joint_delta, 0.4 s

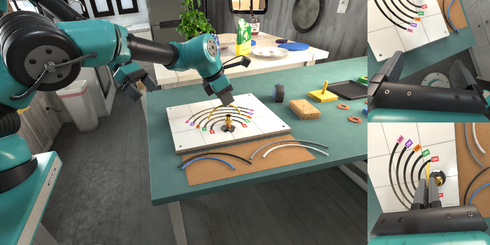R joints -26 60 63 -41 49 -130, 827 42 1007, 43 -2 -90, -6 -100 0, 5. L joints -14 18 120 16 10 141, 566 144 1048, 51 -46 -73, -56 -82 12, 94. Camera 572 -525 1327, 14 83 -54, 97 -23 -10

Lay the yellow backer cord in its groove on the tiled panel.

R499522471504504490502 L500500499502501498500
